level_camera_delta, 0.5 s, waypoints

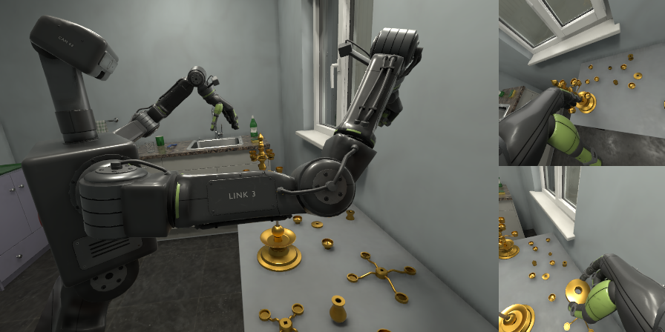R 279 113 630, -30 90 31, 74 1 68, 27, tips 16 18 124, 15 74 125, 6 45 62, -10 43 56, -22 42 51. L -112 123 1018, -6 100 -8, -78 -10 -62, 96, tips 15 12 123, 21 -106 124, 4 -106 125, -13 -107 122, -28 -104 102. Base. Camera 572, -2 28 96, 100 8 0

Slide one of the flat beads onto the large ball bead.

R351567585500500500484t502514498i502486497m500500500r500499500l500500500 L499500501500500500500 B500500500
